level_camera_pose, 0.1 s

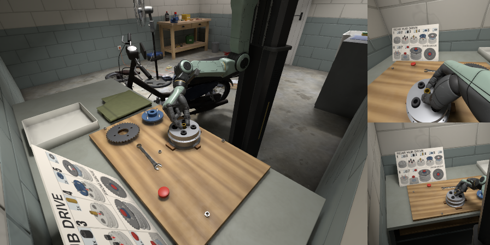R -10 431 621, 38 77 -50, -81 2 -59, 6, tips 21 40 149, 21 76 150, 8 54 76, -13 52 67. Base. Camera 534, -1 56 83, 100 2 0
R498608405538577450419502441006t500500500i500500500m500500500r500500500 B500500500

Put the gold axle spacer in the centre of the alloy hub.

R498608405538578450419502441008t499497500i500502500
